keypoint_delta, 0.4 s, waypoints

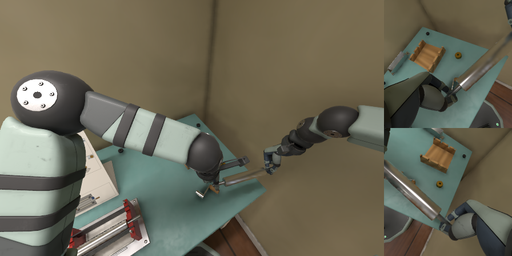R 276 467 242, -5 85 -53, -24 51 83, 0, tips 12 34 103, 14 41 104, 5 38 53, -8 36 47. L 77 466 187, 31 86 -41, 23 -49 -84, 0, tips 14 -33 104, 15 -42 105, 5 -38 53, -8 -36 47. Base. Camera 1480, 0 72 70, 100 0 0

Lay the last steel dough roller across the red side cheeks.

R499499499500500501500500501t502513495i502486493m500500500r500499501 L501500501499500499500500499t503486494i502515493m500500500r500500500 B477533513
